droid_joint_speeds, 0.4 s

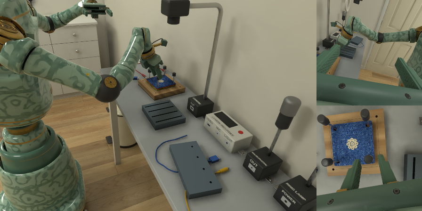R joints 68 19 -51 89 77 -112 -110, 623 -99 111, 42 11 -90, 26 -97 1, 34. L joints 34 61 -7 115 -59 75 -74, 429 207 328, 7 -100 -7, -100 -7 7, 110. Torso joints 271. Base. Camera 258 -960 558, 33 76 -55, 92 -38 4

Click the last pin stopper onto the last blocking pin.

[0.26, 0.09, 0.06, 0.29, 0.58, -0.55, 0.48, 0.55, 0.00, 0.00, 0.00, 0.00, 0.00, 0.00, 0.00, 0.00, 0.000, 0.000, 0.000, 0.000]
